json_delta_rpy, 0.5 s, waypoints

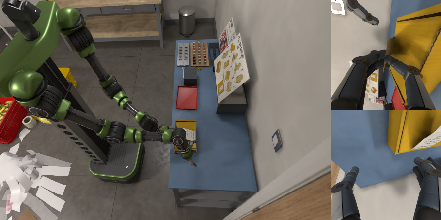R 766 -209 939, 34 30 -89, -16 95 26, 123, tips 0 -71 145, 12 69 147, -12 70 147. L 670 -72 929, 98 4 -22, -22 0 -98, 0, tips 0 5 144, 12 -5 146, -12 -7 146. Base. Camera 760 -684 2155, -14 53 -83, 99 13 -9

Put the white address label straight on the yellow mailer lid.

{"right": {"position": {"x": 0.0, "y": -0.1, "z": -0.1}, "rotation": {"roll": -0.1, "pitch": 0.0, "yaw": 0.0}, "thumb": {"thumb_x": 0.0, "thumb_y": 0.8, "thumb_z": 0.1}, "index": {"index_x": 0.0, "index_y": -0.5, "index_z": 0.0}, "middle": {"middle_x": 0.0, "middle_y": 0.4, "middle_z": -0.2}}, "left": {"position": {"x": -11.3, "y": -0.8, "z": -24.7}, "rotation": {"roll": -0.7, "pitch": 11.2, "yaw": -0.4}, "thumb": {"thumb_x": 0.0, "thumb_y": -22.0, "thumb_z": -13.1}, "index": {"index_x": 0.0, "index_y": 24.0, "index_z": -14.0}, "middle": {"middle_x": 0.0, "middle_y": 19.0, "middle_z": -9.0}}, "base": {"forward": -0.1, "left": 0.0, "turn_left": 0.0}}
